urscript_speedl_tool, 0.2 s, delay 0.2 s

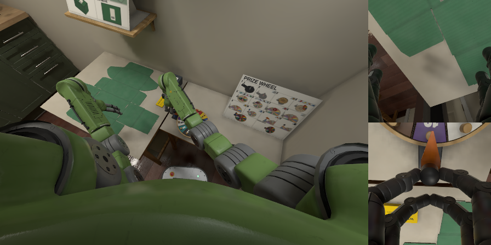R -77 700 430, 0 100 0, -36 0 -93, 17, tips 18 -16 146, 18 17 146, -18 5 142, -18 -5 142. L -454 646 340, 0 100 0, 81 0 58, 126, tips 18 74 147, 18 -74 147, -18 -74 147, -18 74 147. Base. Camera 792, 0 90 43, 100 0 0

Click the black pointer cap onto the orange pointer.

speedl(in_tool([0.001, 0.003, 0.026, 0.00, 0.00, 0.00]), a=5) # right
rq_move(251) # right
set_thumb([0.000, 0.000, 0.000]) # right
set_index([0.000, 0.000, 0.000]) # right
set_middle([0.000, 0.000, 0.000]) # right
set_ring([0.000, 0.000, 0.000]) # right
speedl(in_tool([0.000, 0.000, 0.000, 0.00, 0.00, 0.00]), a=5) # left
rq_move(0) # left
set_thumb([0.000, 0.000, 0.000]) # left
set_index([0.000, 0.000, 0.000]) # left
set_middle([0.000, 0.000, 0.000]) # left
set_ring([0.000, 0.000, 0.000]) # left
set_base([0.000, 0.000, 0.00])
